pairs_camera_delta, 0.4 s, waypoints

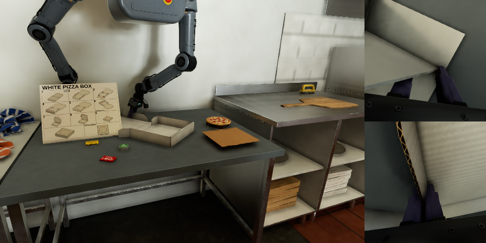R -345 -40 1500, -42 82 40, -43 20 -88, 9. L -657 23 1253, -9 100 -3, -60 -3 80, 40. Base. Camera 461, 2 -95 -31

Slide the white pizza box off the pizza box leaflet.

R: position x=+23 y=+0 z=+21 rotation rx=+2.8 ry=+2.1 rz=-3.6 grip=-9 | L: position x=-22 y=+7 z=-23 rotation rx=-3.1 ry=+0.8 rz=+3.6 grip=+1 | base forward=+0 left=+0 turn_left=+0.0
